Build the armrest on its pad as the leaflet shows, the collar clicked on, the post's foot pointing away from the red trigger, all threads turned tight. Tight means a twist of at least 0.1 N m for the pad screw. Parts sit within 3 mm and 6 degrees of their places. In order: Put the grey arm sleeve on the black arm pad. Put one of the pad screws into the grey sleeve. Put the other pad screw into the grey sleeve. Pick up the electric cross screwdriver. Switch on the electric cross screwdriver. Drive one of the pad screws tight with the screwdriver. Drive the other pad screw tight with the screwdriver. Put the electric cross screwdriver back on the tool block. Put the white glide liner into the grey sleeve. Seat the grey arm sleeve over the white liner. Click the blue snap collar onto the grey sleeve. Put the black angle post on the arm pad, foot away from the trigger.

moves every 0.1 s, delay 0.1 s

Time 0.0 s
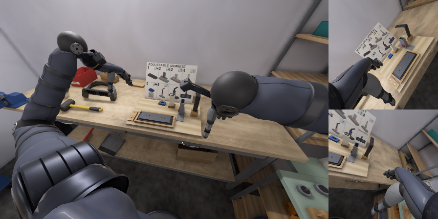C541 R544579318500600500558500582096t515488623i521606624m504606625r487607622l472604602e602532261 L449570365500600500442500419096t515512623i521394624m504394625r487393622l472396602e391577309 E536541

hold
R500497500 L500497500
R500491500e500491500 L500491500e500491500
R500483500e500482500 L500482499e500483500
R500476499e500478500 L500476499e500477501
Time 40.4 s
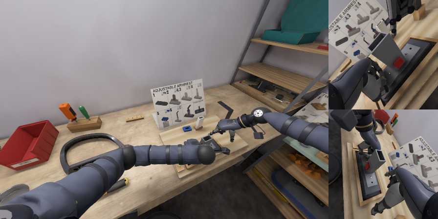C542 R580635343500600500406500535071t515488623i515605624m506543575r490540566l479539560e631565267 L541651328500600500509500400001t517466606i518443608m506457570r490460563l479460557e462611302 E507541

L499500499
hold
hold
L500500500e500498503
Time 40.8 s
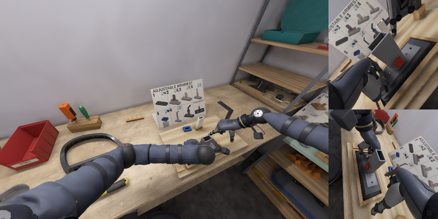C542 R580635343500600500406500535071t515488623i515605624m506543575r490540566l479539560e631565267 L541651328500600500509500400001t517466606i518443608m506457570r490460563l479460557e462610303 E507541

L500501500e499495505
L499501500e499494505
L499501499e499494505
L500501499e500494505
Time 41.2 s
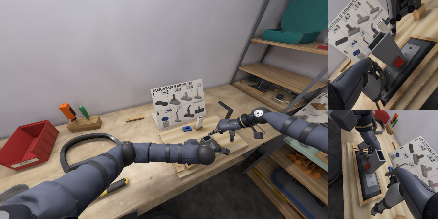C542 R580635343500600500406500535071t515488623i515605624m506543575r490540566l479539560e631565267 L541652328500600500509500400001t517466606i518443608m506457570r490460563l479460557e462609305 E507541

Le500494504
hold
hold
hold
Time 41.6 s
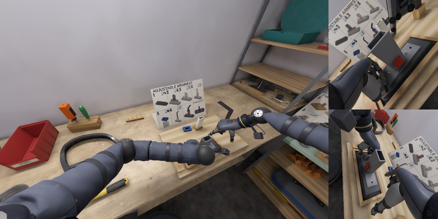C542 R580635343500600500406500535071t515488623i515605624m506543575r490540566l479539560e631565267 L541652327500600500509500400001t517466606i518443608m506457570r490460563l479460557e462607306 E507541

Rt500508501i500496501 Lt501500500
Rt500515501i500489502 Lt501500500i500501500
Rt500515498i500488501 Lt500501500i500499500
Rt500512493i500487495 Lt500502500i500498500
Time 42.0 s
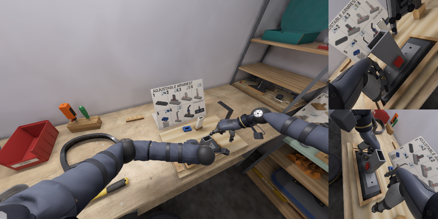C542 R580635343500600500406500535060t515496624i515600625m506543575r490540566l479539560e631565267 L541652327500600500509500400001t518466606i518443608m506457570r490460563l479460557e462607306 E507541

Rt501512486i500489490 Lt499504500i499496499
Rt501510485i501488483 Lt499505501i499496500
Rt501511489i501489487 Lt499503500i499494500m500500502r500500501l500500501
Rt501512495i501490493 Lt500501500r500500502
